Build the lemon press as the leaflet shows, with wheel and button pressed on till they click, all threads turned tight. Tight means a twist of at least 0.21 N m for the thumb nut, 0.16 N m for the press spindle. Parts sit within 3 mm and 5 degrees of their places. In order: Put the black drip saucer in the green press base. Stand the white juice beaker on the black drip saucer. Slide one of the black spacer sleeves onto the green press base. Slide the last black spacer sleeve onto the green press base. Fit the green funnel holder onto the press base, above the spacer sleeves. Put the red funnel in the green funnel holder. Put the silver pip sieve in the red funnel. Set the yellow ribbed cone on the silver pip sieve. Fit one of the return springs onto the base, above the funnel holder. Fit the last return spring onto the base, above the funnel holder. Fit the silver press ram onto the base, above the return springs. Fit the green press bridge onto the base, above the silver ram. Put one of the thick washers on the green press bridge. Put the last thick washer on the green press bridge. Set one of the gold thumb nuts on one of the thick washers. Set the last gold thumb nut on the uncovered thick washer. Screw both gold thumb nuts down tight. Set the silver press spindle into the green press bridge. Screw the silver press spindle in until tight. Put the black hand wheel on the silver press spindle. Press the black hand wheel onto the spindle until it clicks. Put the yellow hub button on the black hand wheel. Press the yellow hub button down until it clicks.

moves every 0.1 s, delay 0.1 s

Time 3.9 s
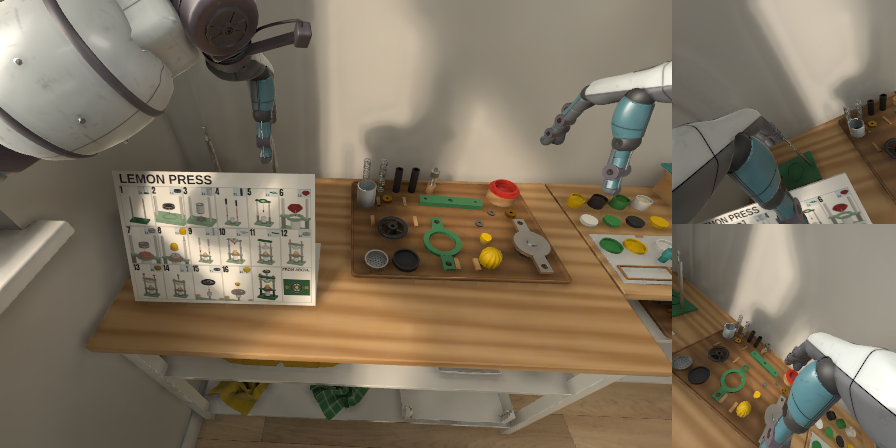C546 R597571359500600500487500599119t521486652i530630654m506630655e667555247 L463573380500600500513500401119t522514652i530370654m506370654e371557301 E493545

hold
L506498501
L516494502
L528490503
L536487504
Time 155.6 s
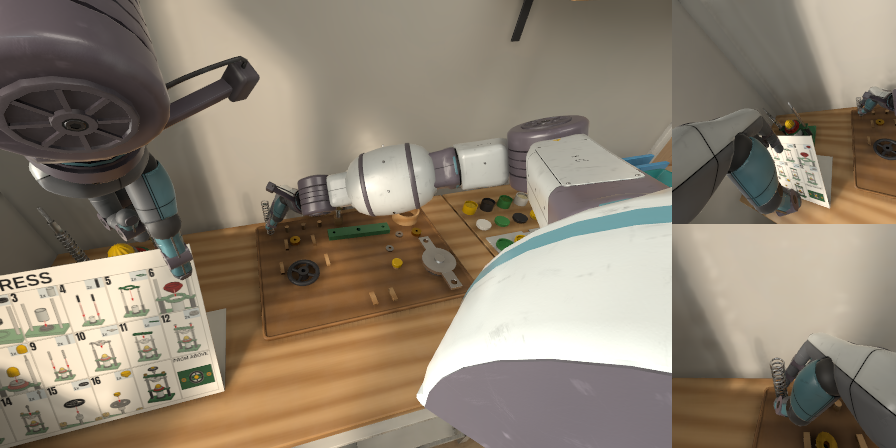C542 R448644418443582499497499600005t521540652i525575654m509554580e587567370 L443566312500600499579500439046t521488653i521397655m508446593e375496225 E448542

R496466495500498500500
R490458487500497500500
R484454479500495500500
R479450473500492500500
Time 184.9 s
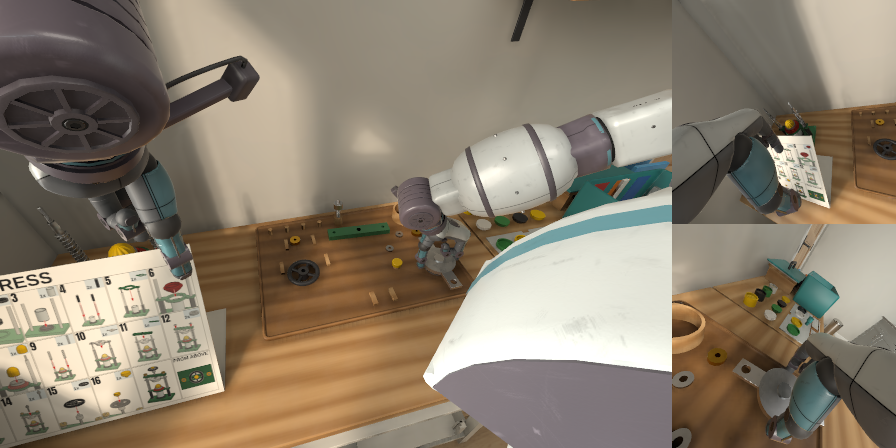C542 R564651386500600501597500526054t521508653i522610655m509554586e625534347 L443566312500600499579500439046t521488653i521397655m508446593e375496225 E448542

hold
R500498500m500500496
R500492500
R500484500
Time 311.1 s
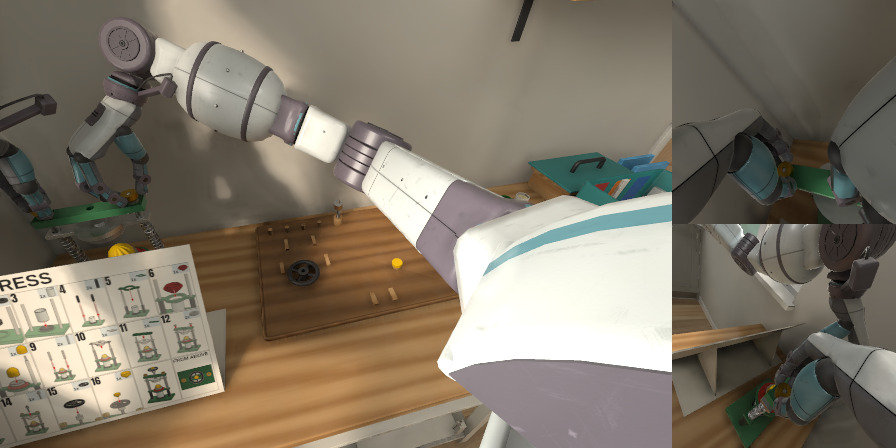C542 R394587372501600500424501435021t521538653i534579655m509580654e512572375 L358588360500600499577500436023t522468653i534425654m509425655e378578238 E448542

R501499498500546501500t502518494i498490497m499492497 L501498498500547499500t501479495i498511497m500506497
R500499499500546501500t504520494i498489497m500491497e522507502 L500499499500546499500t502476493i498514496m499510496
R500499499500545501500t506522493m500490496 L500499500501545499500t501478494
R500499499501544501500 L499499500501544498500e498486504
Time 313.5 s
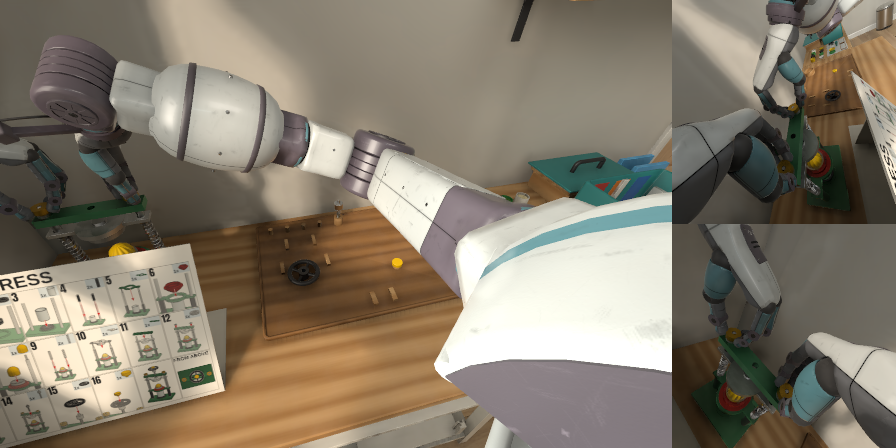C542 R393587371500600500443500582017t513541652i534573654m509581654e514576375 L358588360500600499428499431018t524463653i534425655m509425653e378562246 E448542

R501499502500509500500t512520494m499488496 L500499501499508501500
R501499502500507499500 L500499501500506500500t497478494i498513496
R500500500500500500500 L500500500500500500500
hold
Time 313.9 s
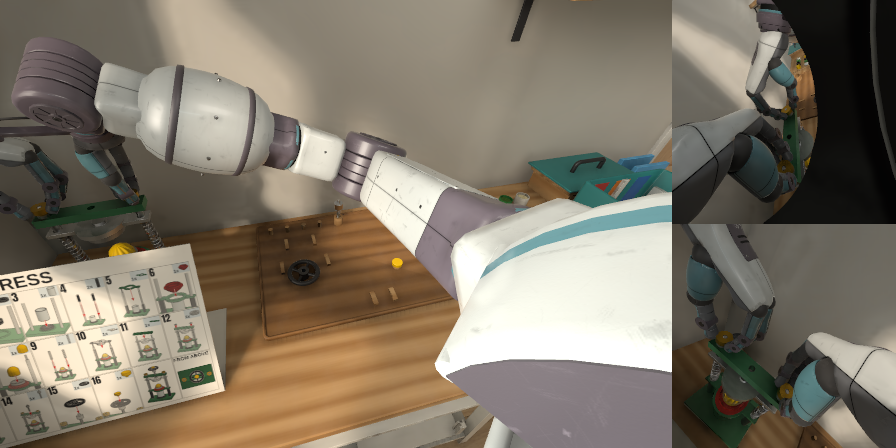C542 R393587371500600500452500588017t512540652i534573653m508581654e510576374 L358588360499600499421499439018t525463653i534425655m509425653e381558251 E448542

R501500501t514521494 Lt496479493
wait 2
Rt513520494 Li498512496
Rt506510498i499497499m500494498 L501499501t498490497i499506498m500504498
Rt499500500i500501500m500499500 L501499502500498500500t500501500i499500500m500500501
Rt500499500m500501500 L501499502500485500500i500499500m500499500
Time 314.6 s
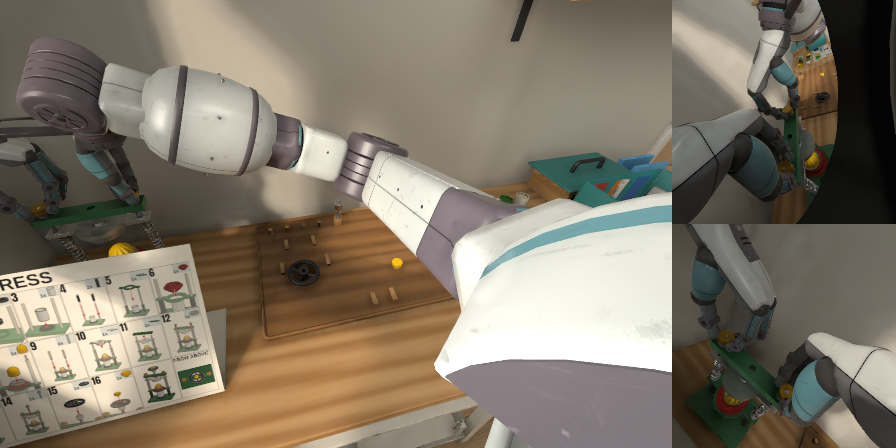C542 R393587371499600500450500587017t513540652i534573653m508581654e511576374 L358588360499600499422499437018t524464653i534425655m509424653e381559250 E448542

Ri500501500 L500499501501472500500i500499500
Rt502500500i500501500m500501500 L499500500501465500500t500498500i500499500m500498500
Rt501499500i500502500m500502500 L500499500501464500500t498497500i499502500m500500501
Rt502494500i500507500m500506500 L501499500501464501500t498493499i499504499m500501500e487516470
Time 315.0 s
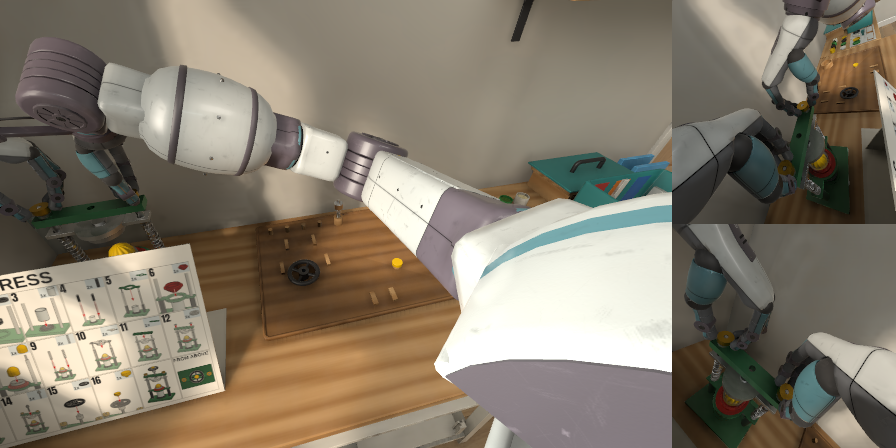C542 R393587371499600500451500587021t512538652i534575654m508583655e511576374 L358588360499600498449498414023t523467654i534423655m509423654e376567241 E448542

Rt506491501i500511501m500506500 L501500500501466501500t500485496i499508498m500505498
Rt507493501i499512501m501503500 L501500500501479500500t503477493i498511496m500509496
Ri499506501 Lt505475492i498511496m499510496
Rt503500500i500501500m500498500 L500500502501499500500i498512496m499510496
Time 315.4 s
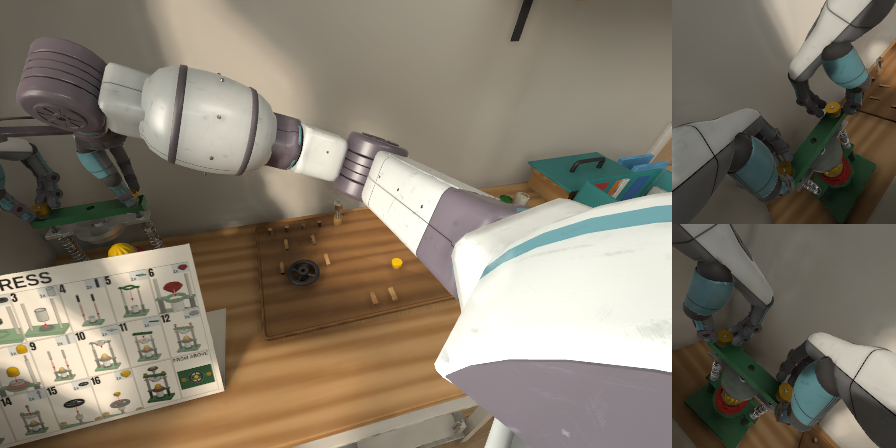C542 R393587371499600500451500587037t518530653i534586654m509589655e511576374 L358588360499600498492498400019t519464653i534426655m509423654e372572232 E448542

Ri500498500 Lt507476493
Rm500498500
L500500501500503500500e499495501
L501500501499519500500e500487507
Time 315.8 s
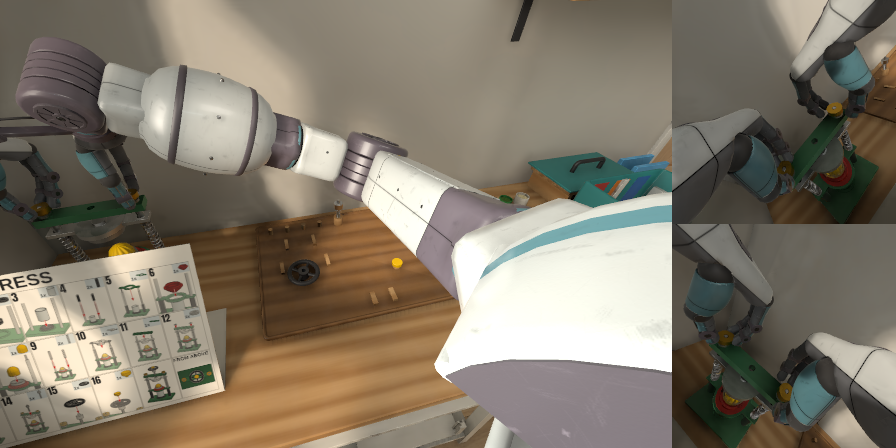C542 R393587371499600500451500587036t521530653i534586655m509587655e511576374 L358588360499600499493499400017t520464653i534426654m508425653e372572231 E448542

L501500501499535500500e503478517
L501500501499542499500t502487497i499506498m500504498
L501500500499545499500t497500500i500501500m500499500
L502500500499538499500t496501500i500501500
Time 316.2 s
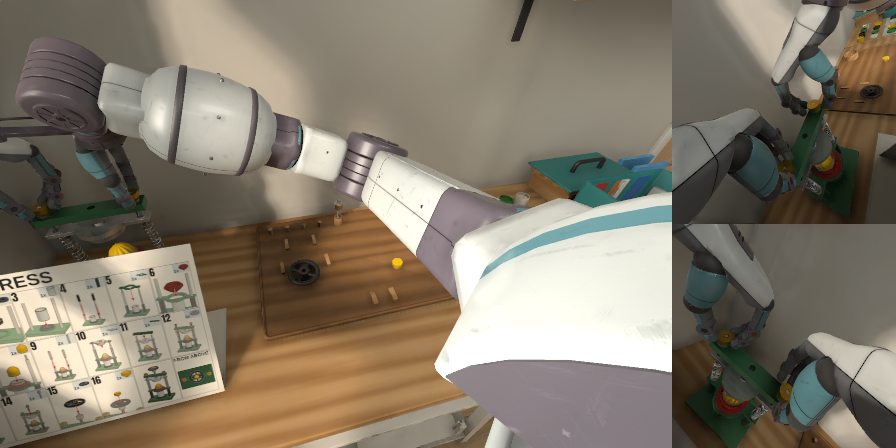C542 R393587371499600500451500587036t521530653i534586655m509586654e511576374 L358588360498600499452498412018t524463653i535425655m508426653e374565238 E448542

L502500500500509499500i500501499m500498500
L500500500500479500500t497499499i500500499
L498501499500466500500t497498499i500498500m500498500e482518466
L499500499500464500500t500496499i499502500m501500501
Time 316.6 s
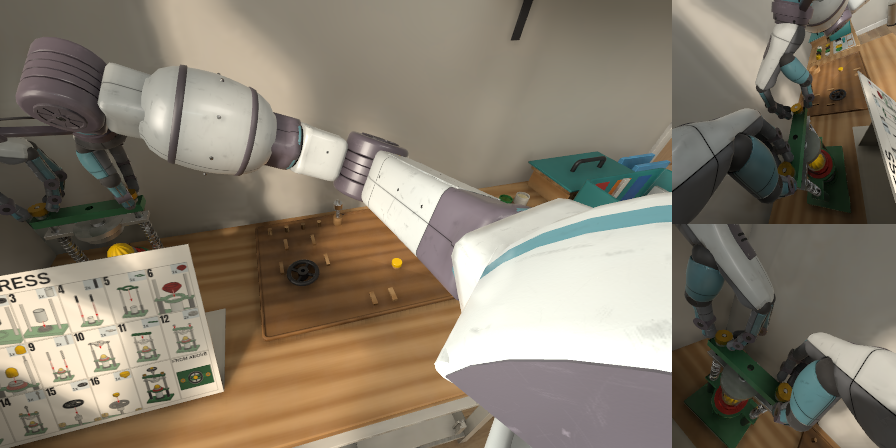C542 R393587371499600499451500587036t521530653i534586655m509586654e511576373 L358588360499600499439498421023t522468654i535425654m508423653e375563242 E448542

L500500500501463500500i499504500m501498501
L500500501501467501500t501493499i499502499m501500500
L500500501501481501500t502484496i498505498m500504498
L500500501501494500500t504477494i498508497m500508497
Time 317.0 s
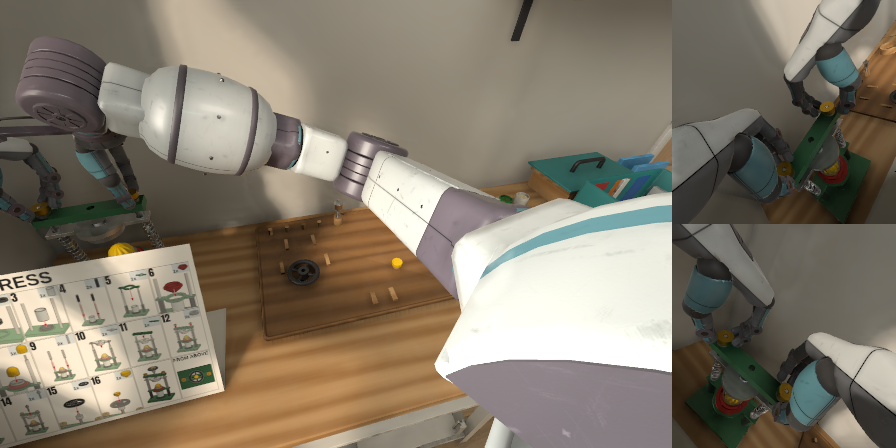C542 R393587371499600500451500587036t521530653i534586655m509586654e511576374 L358588360499600498487498401022t519466653i534425655m509422654e370567230 E448542

Lt506476493i498510497m499508497
Lt506476493
L500500501500504500500i498511496e499495500
L500500501500519500500e501489507
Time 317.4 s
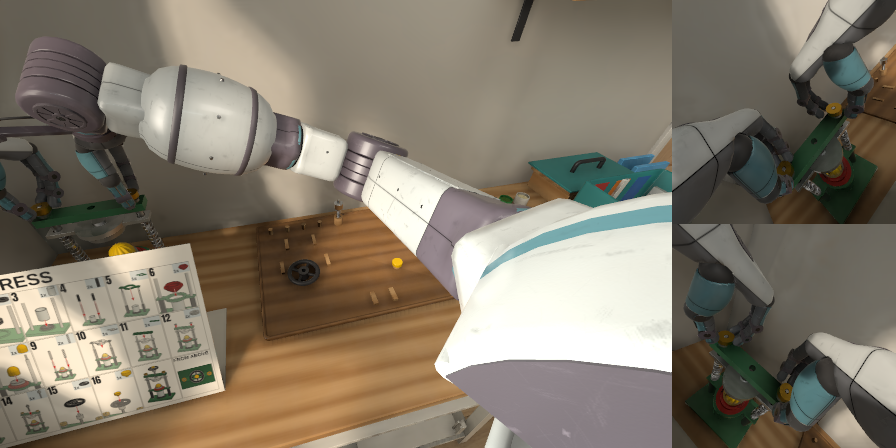C542 R393587371499600500451500587036t521530653i534586655m509586654e511576374 L358588360499600499492499400019t518464653i534425654m509424653e370568229 E448542

L500500501499534500500
L500500501499542499500t502488497i499506498m500503498e513480531
L501500501499545499500t496501500i500501500m500499500
L502500501499538499500t494502500i499500500
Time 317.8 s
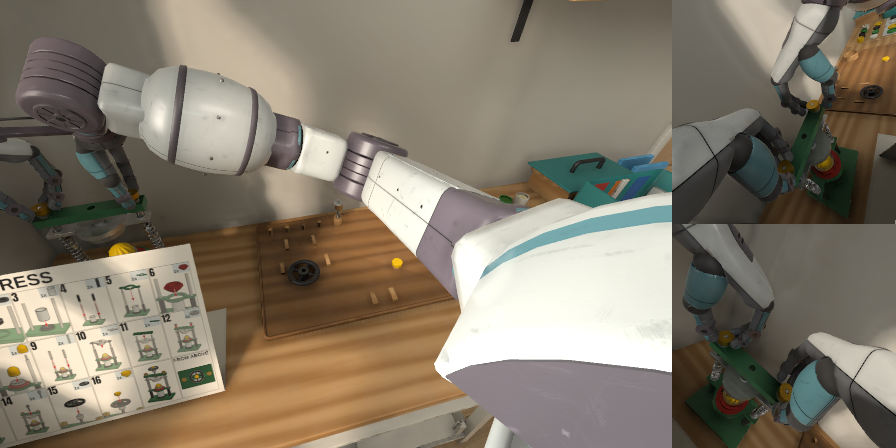C542 R393587371499600500451500587036t521530653i534586655m509586654e511576374 L358588360499600499452498412018t524463653i534424654m508425653e372562236 E448542

L502500501500509499500t494502500i499500500m500498501
L501499500500480500500t497500499m500498500e487509478
L499499499500467500500t497498499i500498500
L499499499501465500500t502496500i500502500m501500501
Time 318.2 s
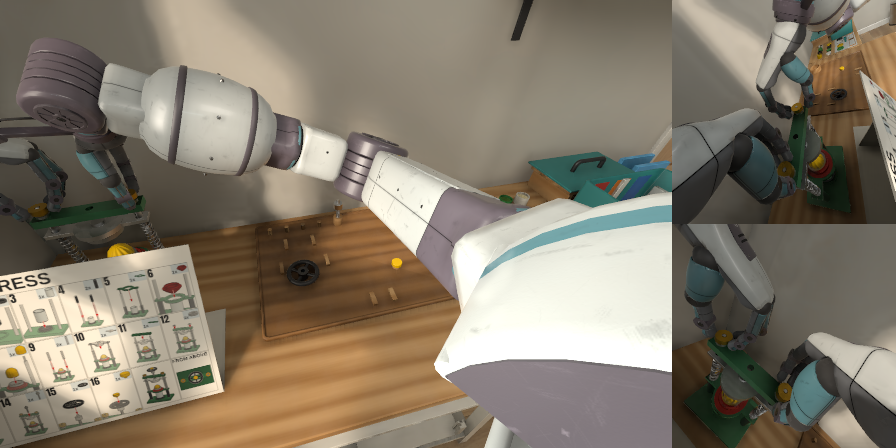C542 R393587371499600499451500587036t521530653i534586655m509586654e511576373 L358588360499600498439498421024t520468654i534424655m508423653e374560240 E448542

L500501500501464500500t502499500i500501500m501502501
L501501501501467500500i500501500m501503501
L500500501501480500500t501497499i500502499m500499500
L500500500t502486497i499506498m500502498
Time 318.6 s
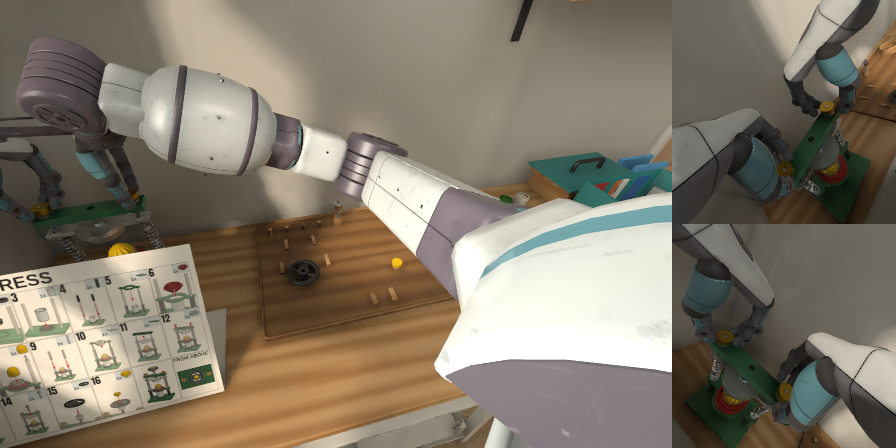C542 R393587371499600499451500587036t521530653i534586655m509586654e511576374 L358588360499600498487498401024t520467653i534423655m509423654e368564229 E448542

Lt503479495i498509497m499506497
Lt503478494i498510497m499508497
L500500501500504500500t503476493i498512496m499509496
L500500501500519500500
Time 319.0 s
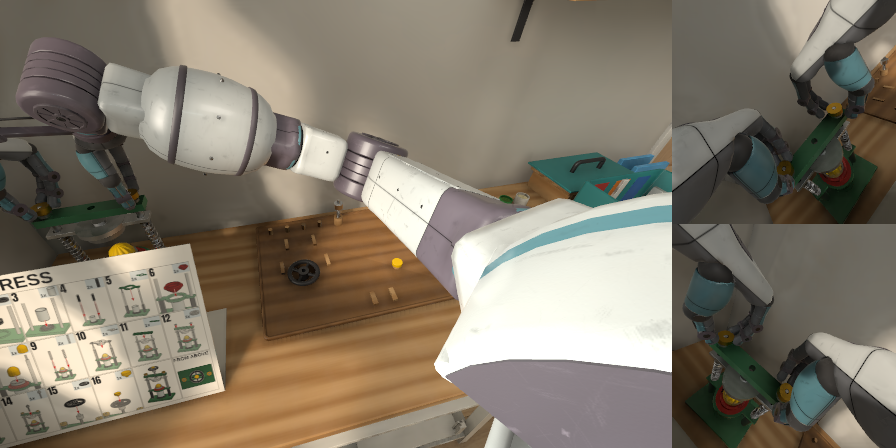C542 R393587371499600500451500587036t521530653i534586655m509586654e511576374 L358588360499600499493499400020t520464653i534424654m508423654e368564228 E448542

L500500501500535500500m500508497
L500499501499542500500t501488497i499506498m500504499
L501499501499545500500t497501500i500501500m500499501e520477542
L502499501499538499500i500501500m500498501
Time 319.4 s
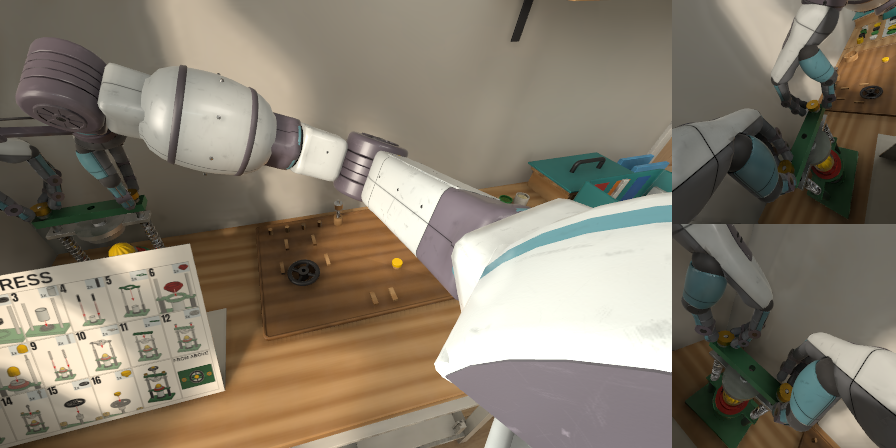C542 R393587371499600500451500587036t521530653i534586655m509586654e511576374 L358588360499600499452498412018t525463653i534423655m508425653e372562236 E448542

L502499500499509499500t496502500i499500500m500497501
L501499499500480500500t497500500m500497500
L499500498500466501500t498499499i500498499
L499500499501464500500t500497500i500502500m501501501e483511466
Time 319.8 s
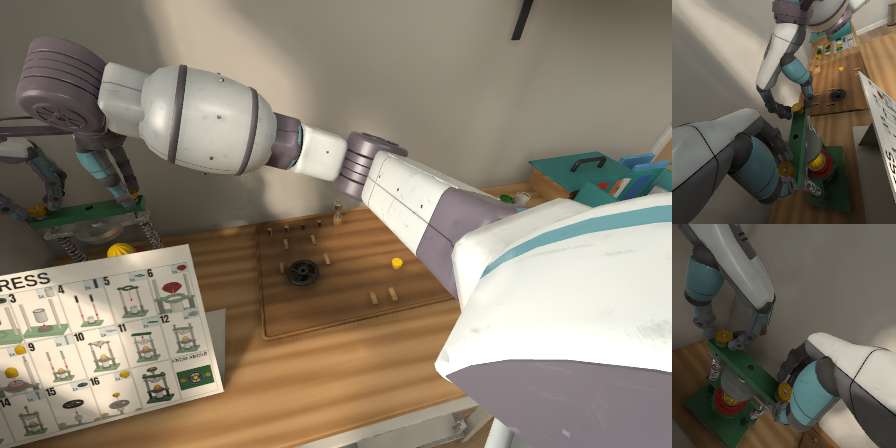C542 R393587371499600499451500587036t521530653i534586655m509586654e511576373 L358588360499600499439498421024t521468654i533423655m508422654e374559240 E448542

L500500501501464500500t501498500i500499500m501503501
L501500501501467500500t501499500i500499500m501504500
L500500501501480500500t501494499i500503499m500502499
L500500500t502484496i499507498m500505497
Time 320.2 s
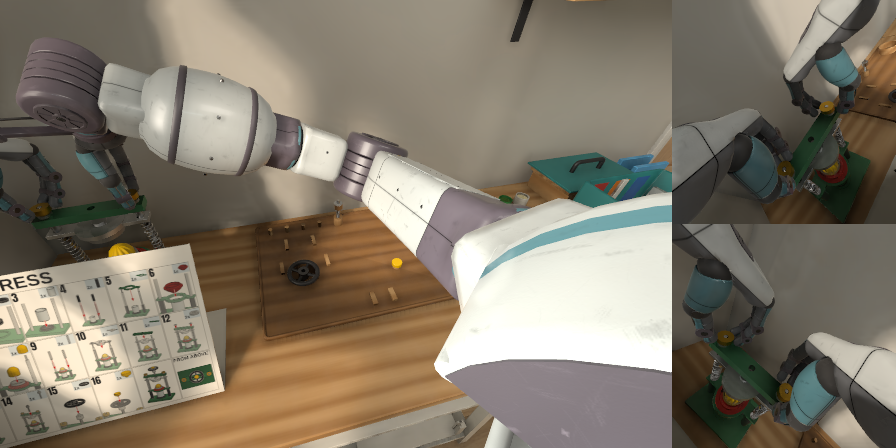C542 R393587371499600500451500587036t521530653i534586655m509586654e511576374 L358588360499600498487498401024t520467654i534422654m509423655e368563228 E448542

Lt503477493i499510497m499508496
Lt503481495i499507498m500507497
L500499501500504500500t502483495
L500499501500519500500t502481495i498508498m500508497
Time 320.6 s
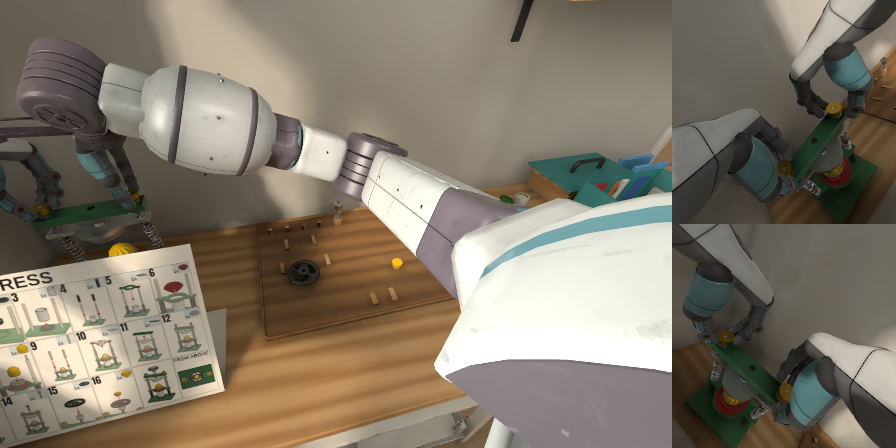C542 R393587371499600500451500587036t521530653i534586655m509586654e511576374 L358588360499600499492499400020t521464653i534424654m509423654e368563227 E448542

L500500501500534500500t502483495i499507498m499507497
L501500501499541500500t500492498i500504499m500503499
L501499500499543500500t497500500i500501500m500499501
L502499500499539500500t496502500m501497500
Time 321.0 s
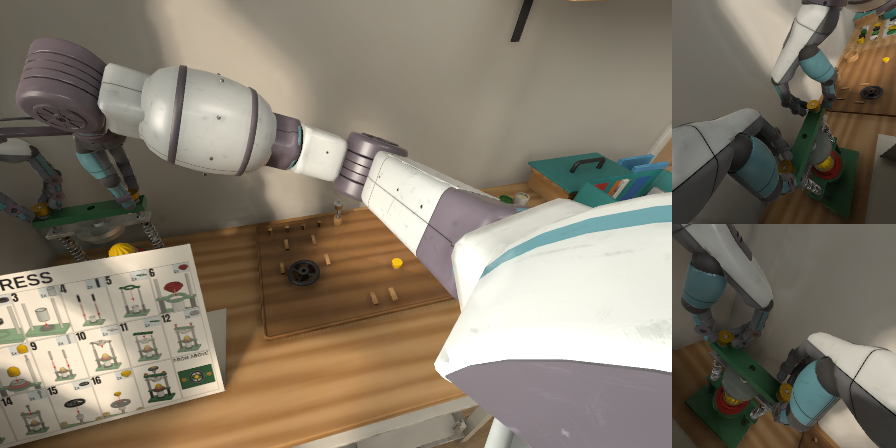C542 R393587371499600500451500587036t521530653i534586655m509586654e511576374 L358588360499600499452499412019t525463653i534423654m508425654e372561236 E448542

L502499500499511500500t497502500i500500499m501497500e506490513
L501499500499481500500t498501500
L499500498500467500500i500498499m500498500
L499500499501464500500t499498500i500500501m500501501
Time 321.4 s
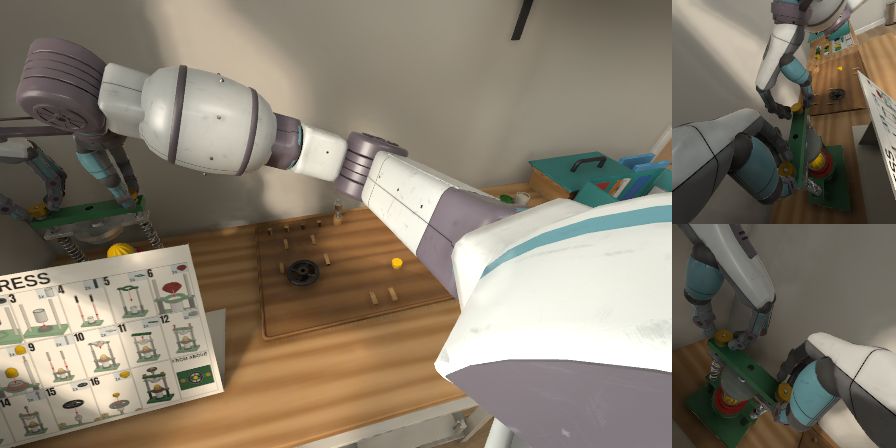C542 R393587371499600499451500587036t521530653i534586655m509586654e511576373 L358588360499600499438498422025t522468653i534423654m509422654e374558240 E448542

L500501500501463500500t500498500i500502501m500504500e484505468
L501501501501466500500i500497501m500505500
L501500500501479500500t500495499i499501499m499502499
Lt502485496i499506498m499505497
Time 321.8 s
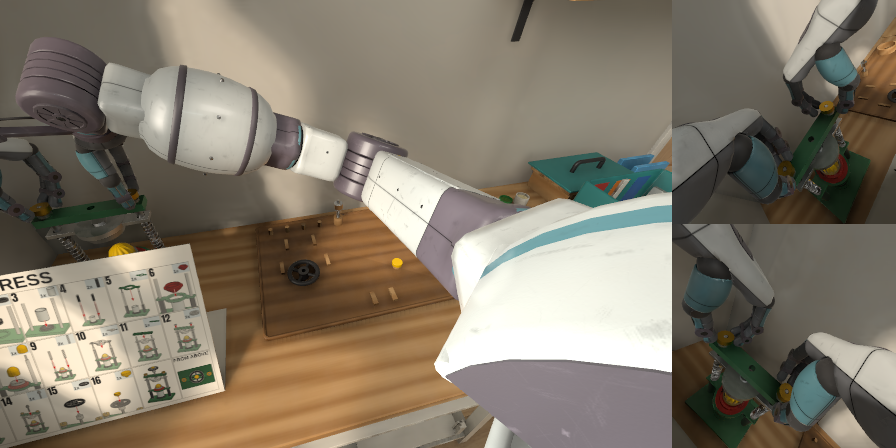C542 R393587371499600500451500587036t521530653i534586655m509586654e511576374 L358588360499600498486498401024t521467654i534422655m510424655e368561228 E448542

Lt503476493i498511497m499508496
Lt504475492i499510497m499511495
L500500501500502500500t503480495i499507498m500509497
L500500501500516500500t503479494i499508497m500510496
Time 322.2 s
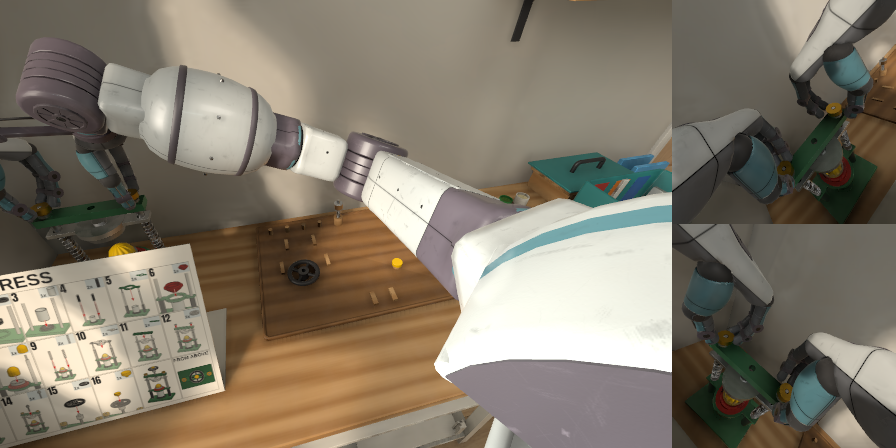C542 R393587371499600500451500587036t521530653i534586655m509586654e511576374 L358588360499600499492499400020t521464653i533424654m509424654e367562227 E448542

L500500501499532500500t503476493i498509497m500511496
L500500501499540500500t501485496i499507498m499507497
L501500501499542500500t498498500i500502500m499500500
L502499500499541500500t496502500i500501500m500497501
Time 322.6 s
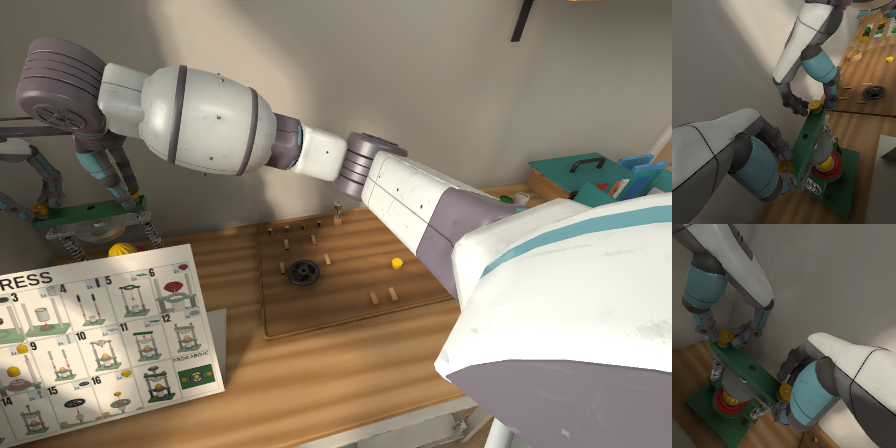C542 R393587371499600500451500587036t521530653i534586655m509586654e511576374 L358588360499600499462499408019t524463653i534423654m509425654e371560235 E448542

L502499500499517500500i500501500m501496501
L502499500499486500500t497501499i500500499m501497500e491505484
L499500498500468500500t497499499i500498500m500498500
L499500498501464500500t499497499i500500501m500501500
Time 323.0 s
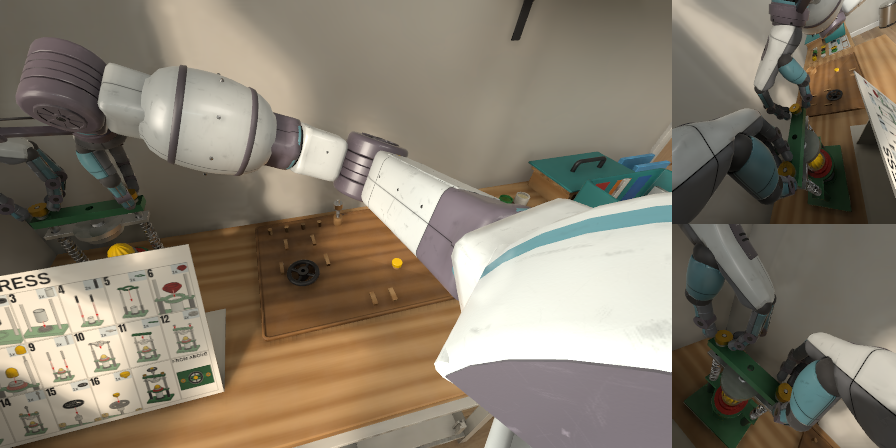C542 R393587371499600499451500587036t521530653i534586655m509586654e511576373 L358588360499600499435498424025t522468653i534423654m509423654e374557241 E448542

L499500500501463500500t500499500i500503500m500501500
L500500501501464500500t501498500i499500500m500501500e487501473
L500500501501475500500t501488498i499505498m500505498
Lt503478494i498508497m500509496
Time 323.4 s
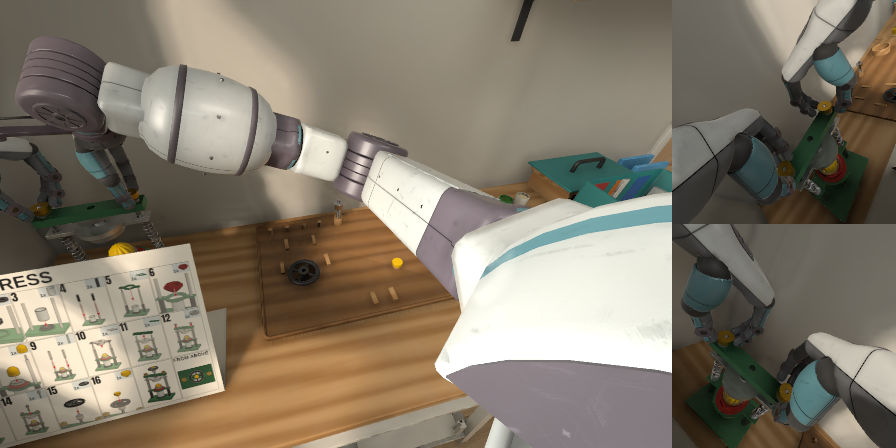C542 R393587371499600499451500587036t521530653i534586655m509586654e511576374 L358588360499600498484498401024t521467653i534423655m509422654e368561228 E448542

L500501500t504473491i498511496m499511495
Lt504474492
L501500501500501500500i498512496m499511495
L501500501500513500500m500511496
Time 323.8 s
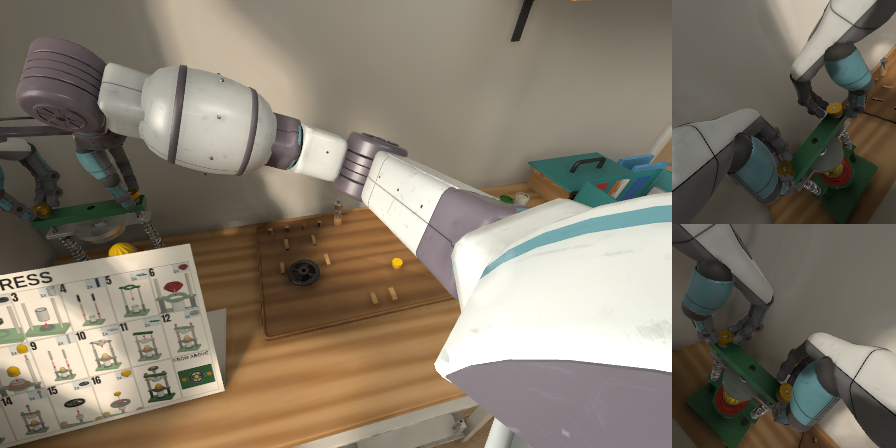C542 R393587371499600500451500587036t521530653i534586655m509586654e511576374 L358588360499600499492499400019t520464653i533424654m508424653e367561226 E448542

L501500501499529500500t504474492
L501501500499539500500t502482495i499508498m500507497
L502501500499543500500t498495499i500504499m500501499
L503500500499543499500t496501500i500501500m500497501
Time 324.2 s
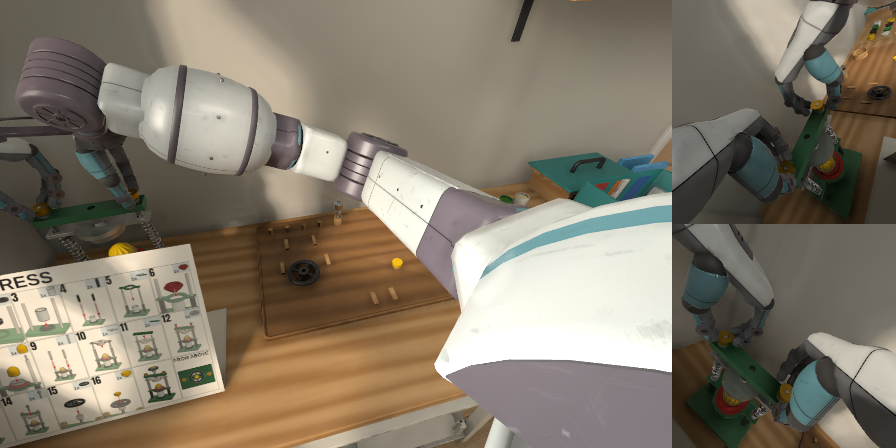C542 R393587371499600500451500587036t521530653i534586655m509586654e511576374 L358588360499600499458499409018t525463653i533422654m509426653e370560233 E448542

L503500500499523499500t495502500m500497501
L503500500499492500500t496501499i500500499m500497500
L500500498500471501500t497499499m500498500e481511467
L499500498501465500500t499498500i500498501m501498501
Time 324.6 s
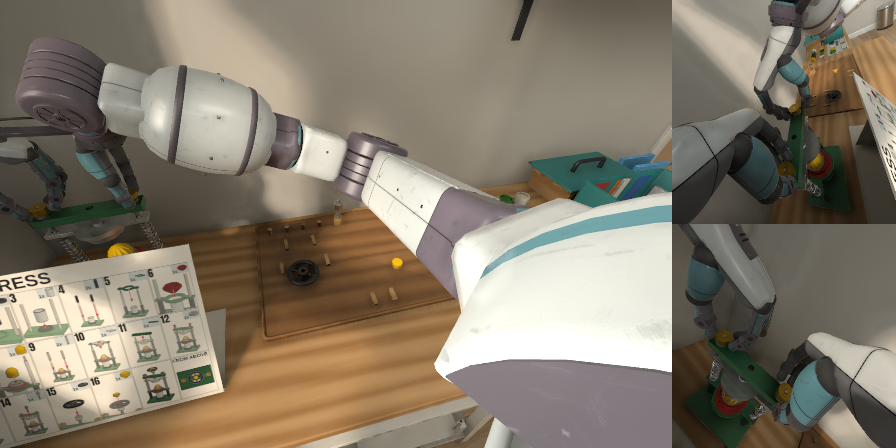C542 R393587371499600499451500587036t521530653i534586655m509586654e511576373 L358588360499600499434498425024t522468653i533423654m508424653e374557242 E448542

L499500500501464500500i500502501m501498501
L500500501501464500500t501500500
L501500501501473500500t501498500i500501500m500501500
L501500500501488500500t502487497i499504498m499505498
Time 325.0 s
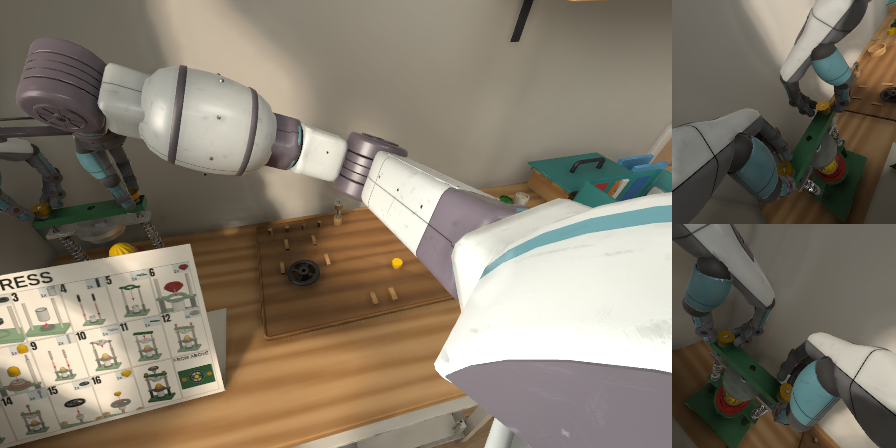C542 R393587371499600499451500587036t521530653i534586655m509586654e511576374 L358588360499600498482498402025t520467653i533423655m509421654e368561229 E448542

Lt503477494i499509497m499510496
Lt503472491i499511496m499512495
Lt503474492
L499500501500504500500i498511497
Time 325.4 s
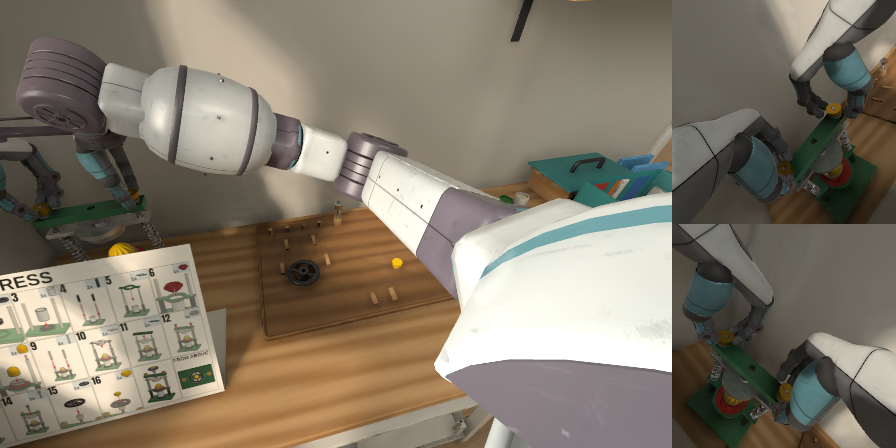C542 R393587371499600500451500587036t521530653i534586655m509586654e511576374 L358588360499600499493499400019t521464653i534424654m509423654e367561227 E448542

L499499501500511500500t502474492e502496505
L499500501500515500500
L499500501500516500500i498512496
L499500501500517500500
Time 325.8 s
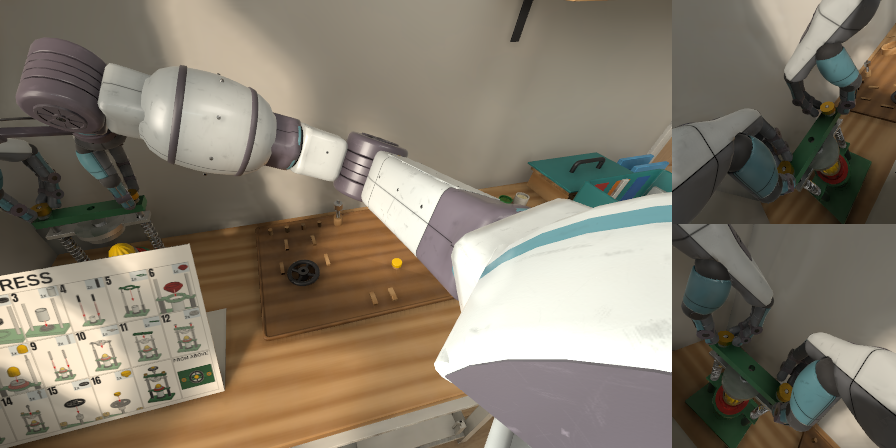C542 R393587371499600500451500587036t521530653i534586655m509586654e511576374 L358588360499600499480499402019t523464653i533424655m508424653e368561228 E448542

L500500501500517500500
L500500501499517500500t497474491
L500500501499517500500
L501500501500517500500
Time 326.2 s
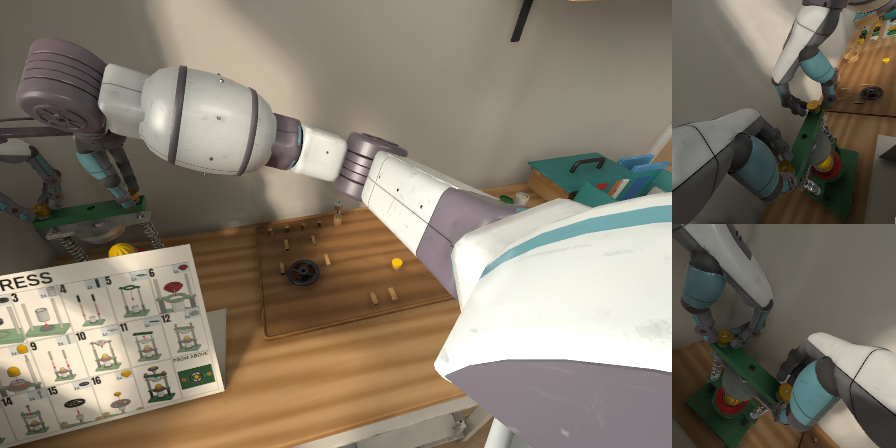C542 R393587371499600500451500587036t521530653i534586655m509586654e511576374 L358588360499600499457499410018t526463653i533424655m508425653e370560234 E448542

L501499501500517500500t495476492i498513495m501508497
L502499501499517500500
L502499501499517500500
L502499500500515500500t494476491m500507497
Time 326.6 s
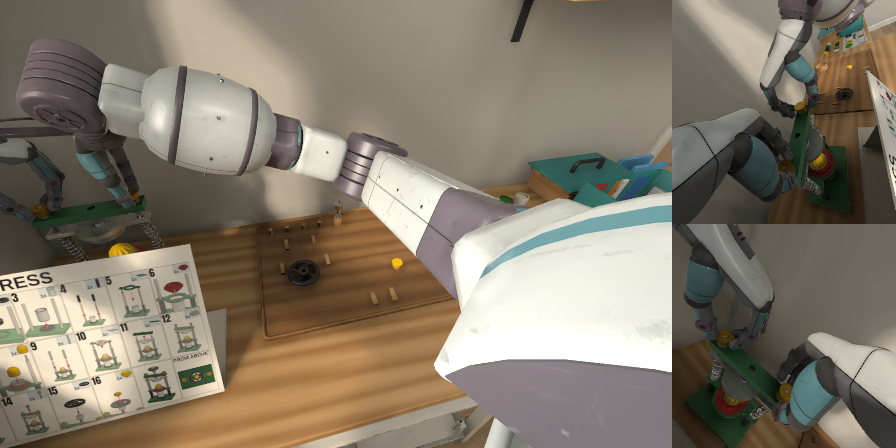C542 R393587371499600500451500587036t521530653i534586655m509586654e511576374 L358588360499600499437499423017t525462653i534423654m508426653e374558241 E448542

L502499500500511500500
L502499500500508500500
L503499500500507500500t492476491i498514495
L503499500499507501500
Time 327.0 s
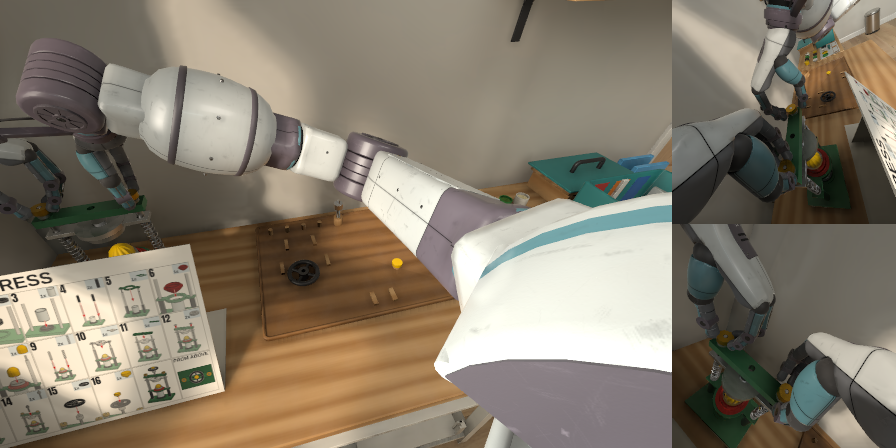C542 R393587371499600500451500587036t521530653i534586655m509586654e511576374 L358588360500600499425499433017t526462653i534423654m508427653e377555246 E448542

L500500500500499500500
hold
hold
Lt493477492
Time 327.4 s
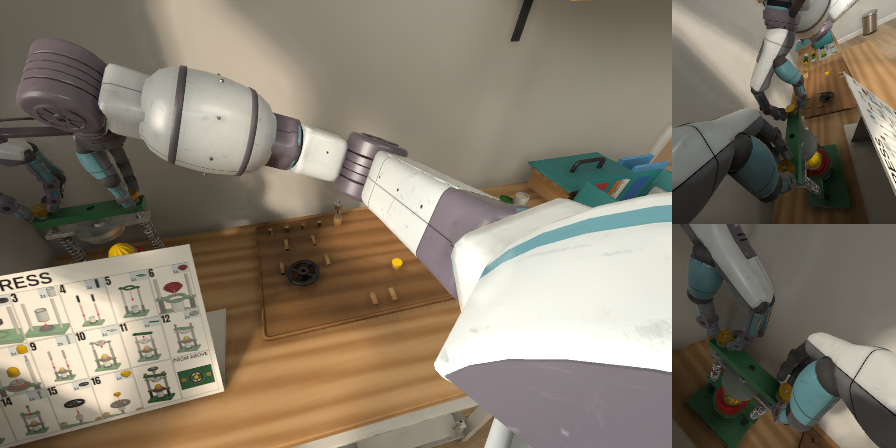C542 R393587371499600500451500587036t521530653i534586655m509586654e511576374 L357588360500600500425499434017t523462653i534423654m508426653e377555246 E448542

hold
R500498500 Lt495483495i498510497m500504498
R500490500 Lt499495499i500503500m500501500
R501482501 Lt501500500i500499500m500499500
